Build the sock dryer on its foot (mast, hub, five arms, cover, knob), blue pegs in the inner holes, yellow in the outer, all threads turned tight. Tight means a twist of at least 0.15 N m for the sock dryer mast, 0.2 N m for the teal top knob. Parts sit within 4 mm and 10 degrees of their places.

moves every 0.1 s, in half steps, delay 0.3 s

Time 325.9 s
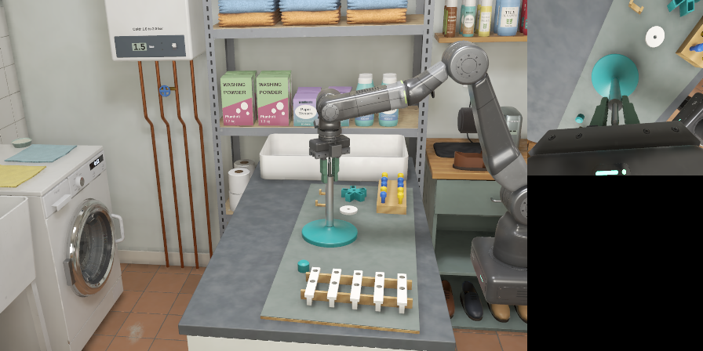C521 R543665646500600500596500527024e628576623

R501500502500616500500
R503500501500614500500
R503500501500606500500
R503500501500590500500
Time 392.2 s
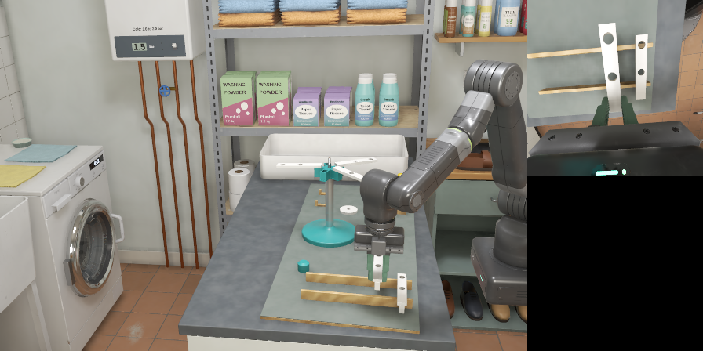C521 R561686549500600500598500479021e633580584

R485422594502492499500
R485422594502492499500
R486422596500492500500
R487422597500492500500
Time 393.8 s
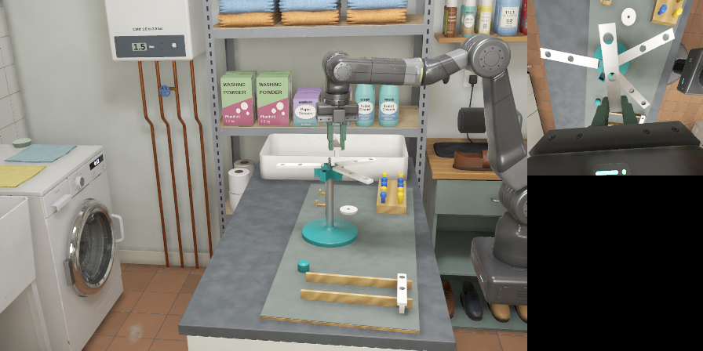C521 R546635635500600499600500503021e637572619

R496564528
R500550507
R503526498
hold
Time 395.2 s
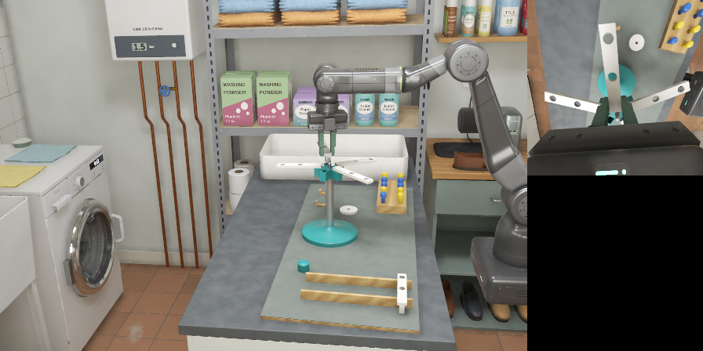C521 R542648656500600500600500507021e629575626

R503500498506500499500
R502504496506500499500
R503506498
R503510501502500499500
R503510501
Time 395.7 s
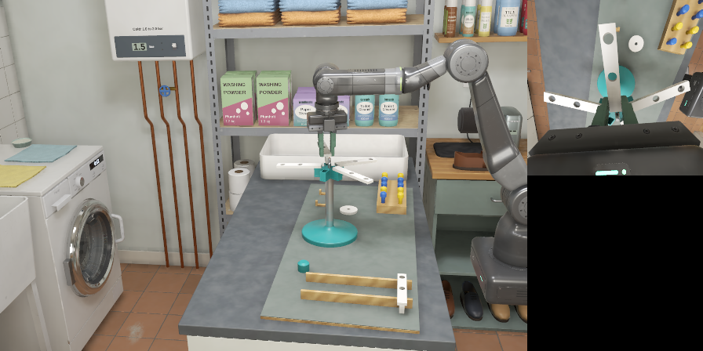C521 R542648656500600503600499507021e629575626

R502510499
R503510501
R503510501
R502510499
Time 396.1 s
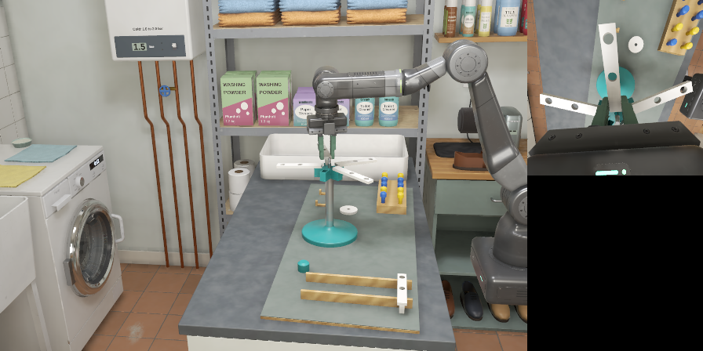C521 R542650655501600504600499507021e629576625

R502510499
R502510499
R504508500
R504504500
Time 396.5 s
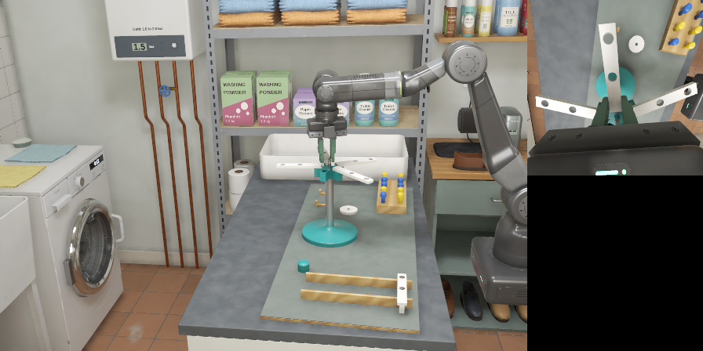C521 R542653656501600504600499507021e628576625

R502500499
hold
hold
hold
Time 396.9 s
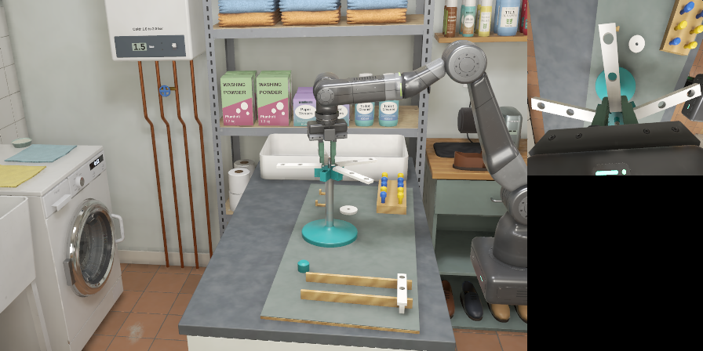C521 R542654656501600504600499507021e628576625

R502498499500500500519
hold
hold
hold
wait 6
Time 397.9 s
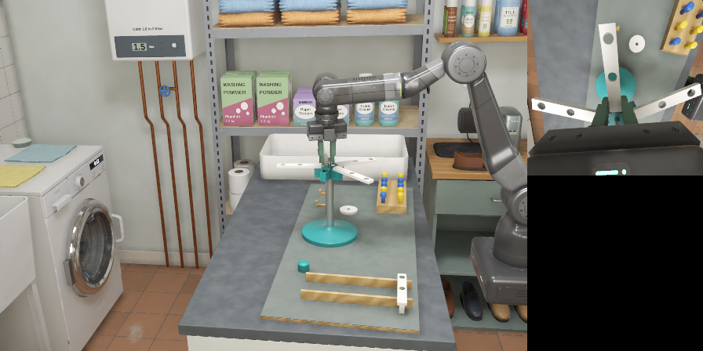C521 R542654656501600504600499507022e628576625

R503494501
R503472501
R503448493
R514438461500502500500
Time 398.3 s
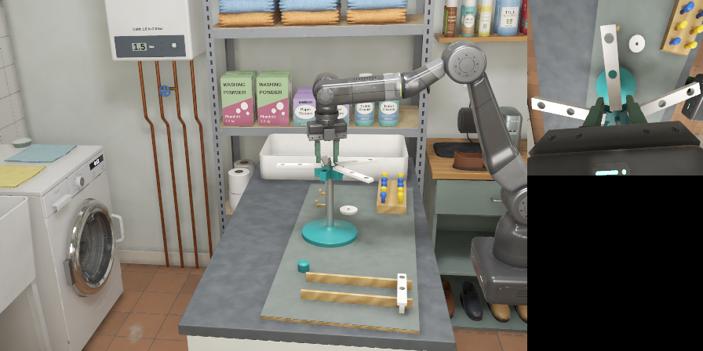C521 R542654656501600504600499507040e628576625

R523444427498504501500
R531466398498506501500
R535490385500508500500
R536506379499508498500
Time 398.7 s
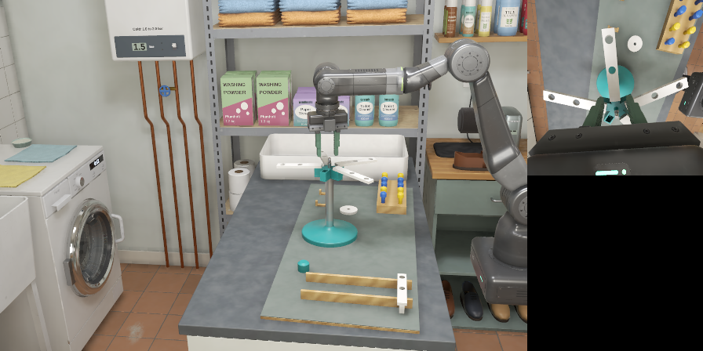C521 R543646653501600504600499506040e631575624

R537518381497508499500
R536532386498508501500
R535546389498508501500
R533554393497508499500
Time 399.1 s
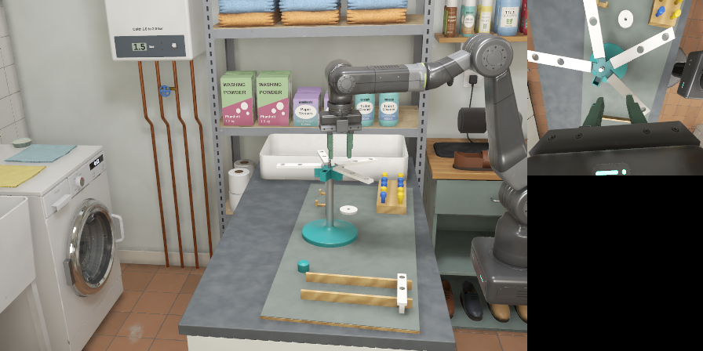C521 R550642629501600503600499501040e640570617

R532560396497508499500
R533562397498508501500
R533562397498508501500
R533562397498508501500
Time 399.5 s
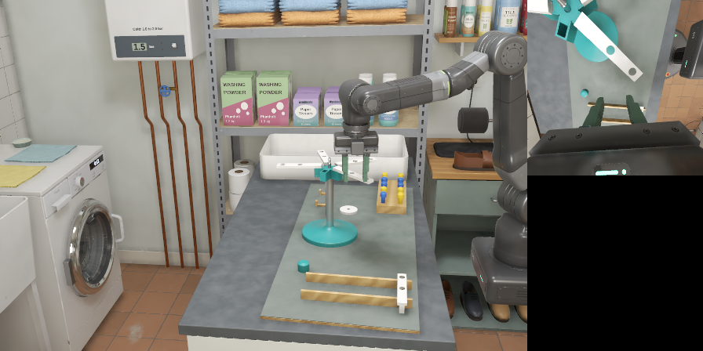C521 R557651605501600502600499495040e646569610

R530562397498508501500
R530562397496508500500
R531562398496508500500
R531562398498508501500
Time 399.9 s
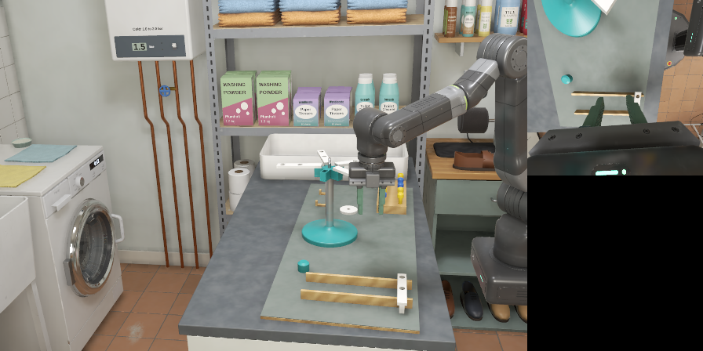C521 R564665582501600502599500489040e646570603

R531562398498508501500
R530564404498508501500
R527564418497506499500
R518556449497504499500
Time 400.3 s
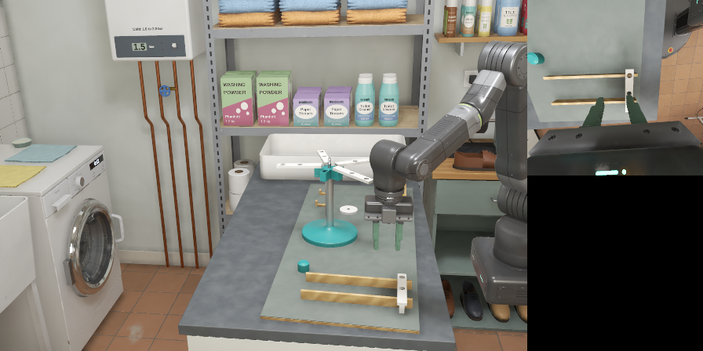C521 R570679560500600501599500483040e642573593

R507546481
R502526499
hold
hold
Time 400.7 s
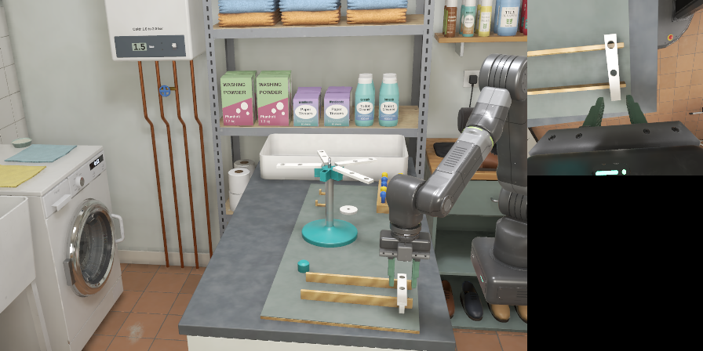C521 R575692543500600501598500478040e639578581

hold
hold
hold
R500498504
hold
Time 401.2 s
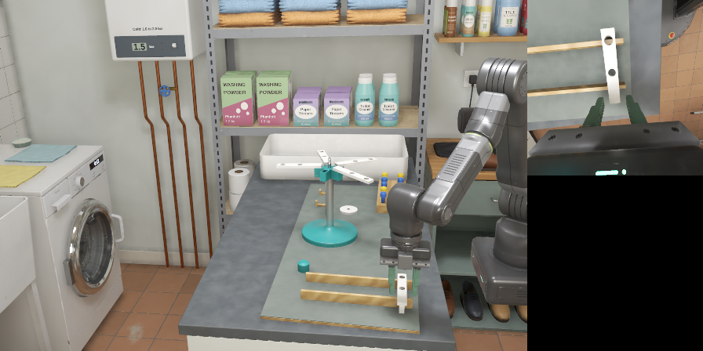C521 R575696542500600500598500478040e637579580

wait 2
R501514502
R499528503
R499532503
R502528503
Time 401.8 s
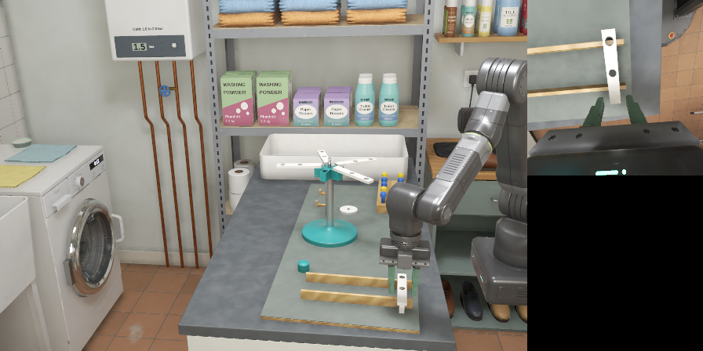C521 R575696543500600500598500478040e637579580

R502516503
hold
hold
hold
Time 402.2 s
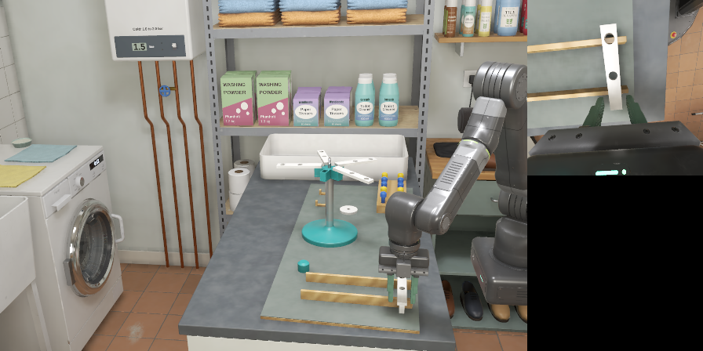C521 R575702543500600500598500478040e634582578

R503498501500500500460
hold
hold
hold
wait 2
